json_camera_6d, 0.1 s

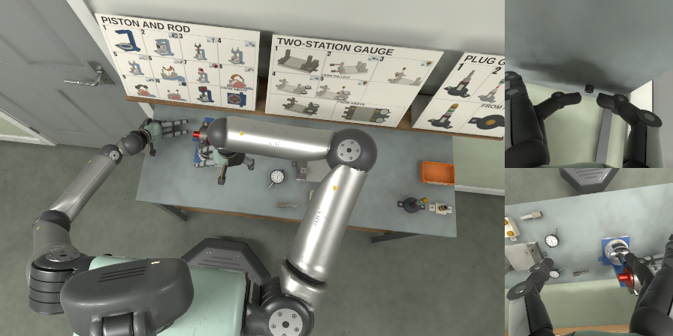R -67 -12 1084, -1 27 96, -99 -15 3, 107, tips 0 -63 145, 23 102 129, 0 61 147, -23 102 129. L -355 -184 1391, 27 -44 85, -96 -17 22, 20, tips 0 20 129, 23 -97 134, 0 -18 131, -23 -101 131. Base. Camera 1307, 0 -27 -96
{"right": {"position": [-0.067, -0.012, 1.084], "rotation": [-0.152, 0.952, -0.267, -0.988, -0.149, 0.031], "gripper": 0.107, "thumb": [0.000, -0.063, 0.145], "index": [0.023, 0.102, 0.129], "middle": [0.000, 0.061, 0.147], "ring": [-0.023, 0.102, 0.129]}, "left": {"position": [-0.355, -0.184, 1.391], "rotation": [-0.048, 0.880, 0.472, -0.960, -0.171, 0.220], "gripper": 0.020, "thumb": [0.000, 0.020, 0.129], "index": [0.023, -0.097, 0.134], "middle": [0.000, -0.018, 0.131], "ring": [-0.023, -0.101, 0.131]}, "base": [0.000, 0.000, 0.000]}

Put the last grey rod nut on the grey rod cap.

{"right": {"position": [-0.067, -0.012, 1.084], "rotation": [-0.152, 0.952, -0.267, -0.988, -0.149, 0.031], "gripper": 0.107, "thumb": [0.000, -0.063, 0.144], "index": [0.023, 0.102, 0.129], "middle": [0.000, 0.062, 0.147], "ring": [-0.023, 0.103, 0.129]}, "left": {"position": [-0.352, -0.188, 1.401], "rotation": [-0.048, 0.880, 0.472, -0.961, -0.170, 0.219], "gripper": 0.020, "thumb": [0.000, 0.020, 0.129], "index": [0.023, -0.101, 0.131], "middle": [0.000, -0.018, 0.131], "ring": [-0.023, -0.103, 0.129]}, "base": [0.000, 0.000, 0.000]}
